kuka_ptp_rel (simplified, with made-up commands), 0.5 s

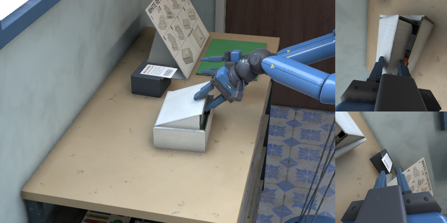R joints -9 -18 92 -108 -23 40, 506 -232 129, 96 -22 -14, 7 -31 95, 30. L joints -39 -2 95 -30 -54 -48, 510 -20 112, 74 -9 -67, -66 7 -74, 40. Torso joints 800. Base. Camera 492 1469 976, 7 -85 -52, -100 -7 -2

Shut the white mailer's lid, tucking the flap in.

R: PTP_REL {A1 5.69, A2 6.27, A3 -6.41, A4 -10.18, A5 2.68, A6 -5.40}
L: PTP_REL {A1 4.41, A2 7.73, A3 -0.06, A4 17.99, A5 -25.10, A6 -13.20}
L: GRIP(72.1)
